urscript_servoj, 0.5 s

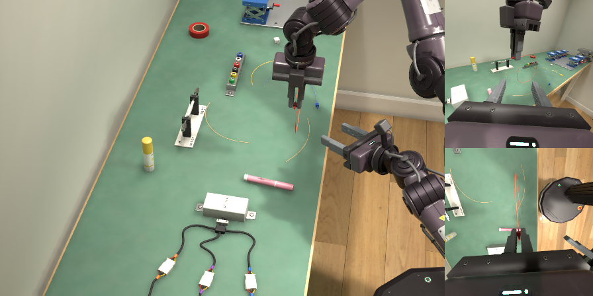R joints 16 137 -4 122 -75 45 74, 332 -402 205, 0 0 -100, -71 70 0, 8. L joints 56 11 -74 118 -26 -26 68, 306 -282 180, 10 -97 -21, -99 -10 0, 55. Torso joints 589. Camera 1205 608 1305, -40 -61 -69, -83 55 0
servoj([0.2741, 2.3872, -0.0683, 2.1269, -1.3107, 0.7917, 1.2978]) # right
rq_move(236) # right
servoj([0.9776, 0.1864, -1.2850, 2.0570, -0.4494, -0.4573, 1.1812]) # left
rq_move(127) # left
set_torso([0.589])

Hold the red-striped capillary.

servoj([0.2747, 2.3874, -0.0692, 2.1263, -1.3110, 0.7921, 1.2965]) # right
rq_move(255) # right
servoj([1.0585, -0.0048, -1.2987, 1.8705, -0.5374, -0.4942, 1.2525]) # left
rq_move(141) # left
